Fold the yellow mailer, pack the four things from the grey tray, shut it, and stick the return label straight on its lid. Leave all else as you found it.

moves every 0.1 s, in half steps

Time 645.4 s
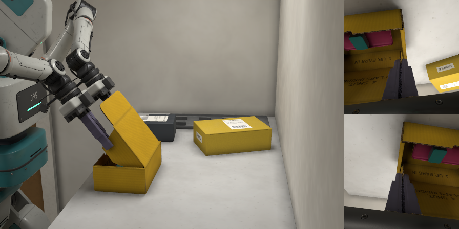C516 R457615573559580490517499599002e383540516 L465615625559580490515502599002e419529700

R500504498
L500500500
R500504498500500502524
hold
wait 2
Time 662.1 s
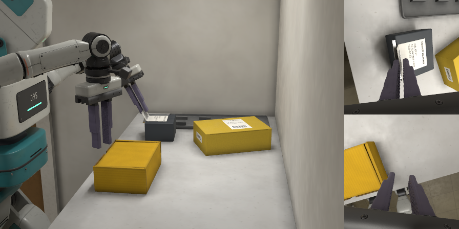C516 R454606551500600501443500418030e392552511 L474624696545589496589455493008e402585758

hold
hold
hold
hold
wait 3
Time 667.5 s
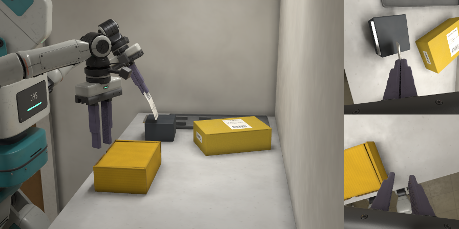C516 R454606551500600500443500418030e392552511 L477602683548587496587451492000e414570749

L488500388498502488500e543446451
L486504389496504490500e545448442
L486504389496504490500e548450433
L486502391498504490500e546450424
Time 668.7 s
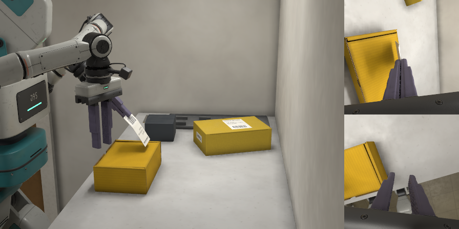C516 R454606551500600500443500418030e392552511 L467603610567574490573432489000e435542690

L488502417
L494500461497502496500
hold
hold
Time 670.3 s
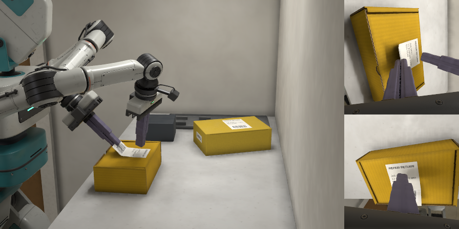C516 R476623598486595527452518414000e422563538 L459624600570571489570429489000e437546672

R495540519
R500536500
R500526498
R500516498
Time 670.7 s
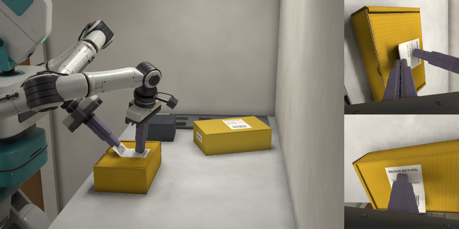C516 R476628599487595528452519414000e422566538 L459624600570571489570429489000e438546671

hold
hold
L500500500500500500513
hold
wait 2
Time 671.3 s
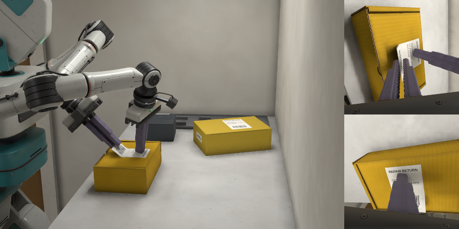C516 R476628599487595528452519414000e422566537 L459624600570571489570429489014e438546671

hold
hold
L494492501
L482480503
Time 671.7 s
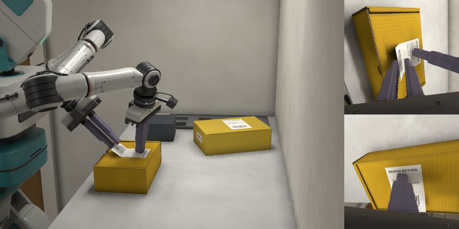C516 R475628599487595528452519414000e422566537 L457623600570571489570429489014e437546671

L479474520503502506527
L485474545505504515500
R500506498 L495476568506504525500
R496492499 L501478583507506531500
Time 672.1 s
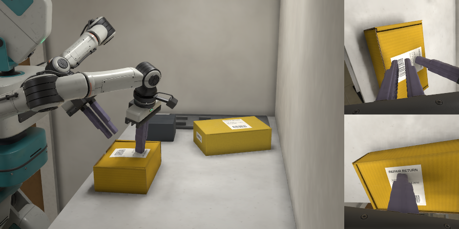C516 R475628599487595528452519414000e422566537 L454617611560580490578440485026e438544684

R480486501 L505480590507506533500
R452488506 L505478592507506531500
R448502506 L505478592509506531500e484526602
R472522503e489496482 L505480592509506533500e480526588
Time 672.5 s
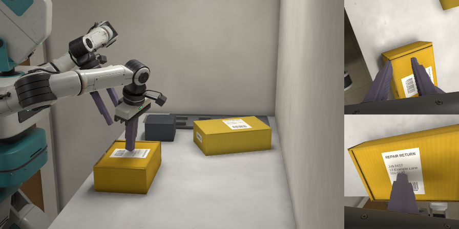C516 R467627600487595528452518414000e419563533 L456612631538592492589461477041e437550709

R492528501 L504484572506506525500
L502492534504502512500
R498504500
R494490501 L502502498502500500500
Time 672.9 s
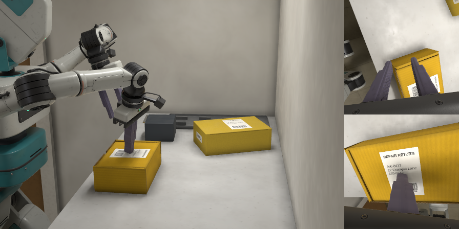C516 R467628600487595528452518414000e419563532 L456611638530595493592469475041e435553718

R476482504
R453486508
R450504506
R472526505
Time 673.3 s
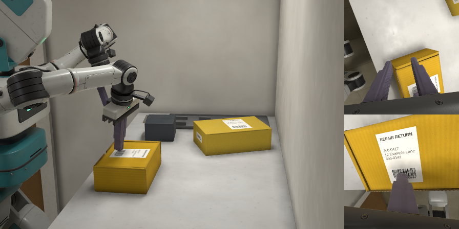C516 R458628601487595528452518414000e416561528 L456611638530595493592469475041e435553718

R492528501
R498516500
hold
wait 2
R498490500
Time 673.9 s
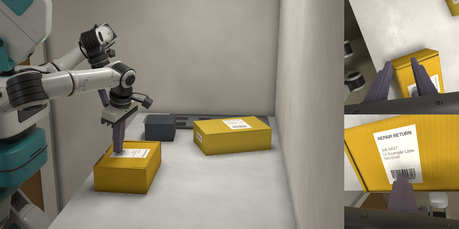C516 R458629602488595528452519414000e416562527 L456611638530595493592469475041e435553718

R497466496500498502540e492482503
R492442475500500500540
R486434450500500500540
R481440432500500500540
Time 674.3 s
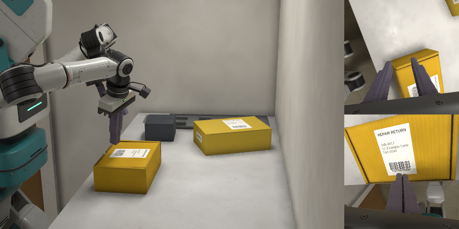C516 R456618596487595528452518414012e411558525 L456611638530595493592469475041e435553718

R477450423500500500538
R475456419e452492453
R477460419e453494459
R477462419e457500462
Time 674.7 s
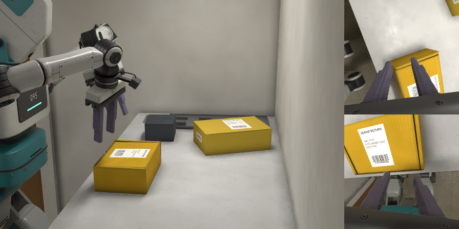C516 R451608579488595528452519414050e401556514 L456611638530595493592469475041e435553718

R479466422e462502466
R486478452
hold
hold
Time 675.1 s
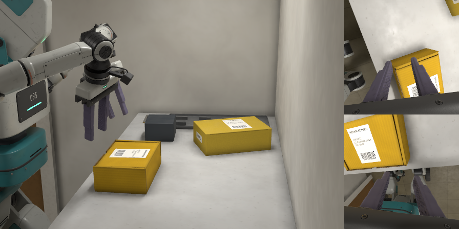C516 R447603568488595528452519414050e395557509 L456611638530595493592469475041e435553718

hold
hold
hold
hold
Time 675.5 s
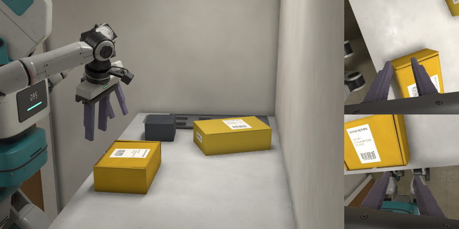C516 R447603568487595528452518414050e395557509 L456611638530595493592469475041e435553718

hold
hold
hold
hold
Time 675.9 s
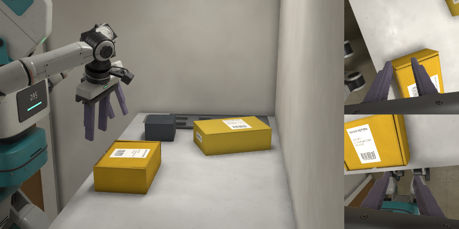C516 R448603568487595528452518414050e395557509 L456611638530595493592469475041e435553718

done
